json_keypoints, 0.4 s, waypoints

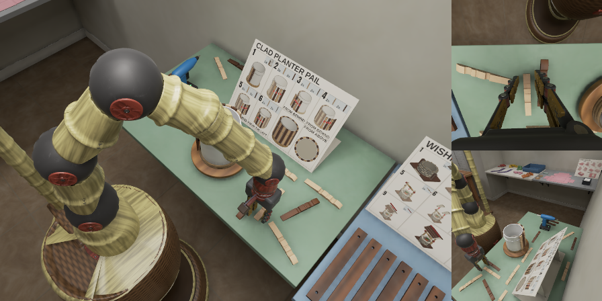R 383 -270 40, -1 0 -100, -2 100 0, 38. Base. Camera 23 -472 1001, 40 38 -83, 69 -72 0
{"arm": {"points": [383.6, -270.7, 160.4, 383.4, -299.5, 40.3, 382.1, -241.2, 40.5]}, "base": [0.0, 0.0, 0.000]}

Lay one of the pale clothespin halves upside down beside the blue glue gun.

{"arm": {"points": [383.1, -270.4, 142.4, 383.0, -295.0, 22.4, 382.0, -245.4, 22.5]}}
